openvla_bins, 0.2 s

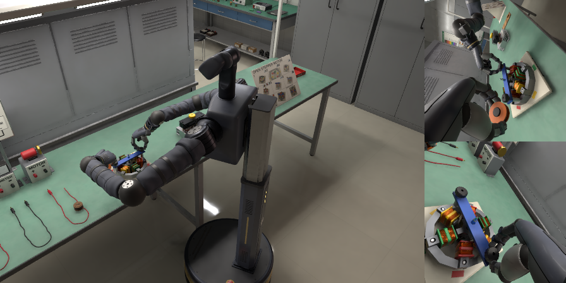R -381 36 1834, -1 81 59, -98 -11 13, 18, tips 7 30 123, 23 62 124, 7 63 124, -10 43 56, -22 41 51. L -496 118 1621, -34 40 85, -57 63 -53, 33, tips 15 -22 125, 23 -70 125, 7 -71 125, -10 -43 56, -22 -41 51. Base. Camera 1997, 1 -81 -59

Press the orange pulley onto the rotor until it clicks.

129 128 128 129 132 130 7 128 128 128 128 128 128 128 128 128 128 128 128 128 128 128 128 128 128 128 128 128 49 128 128 128 128 128 128 128 128 128 128 128 128 128 128 128 128 128 128
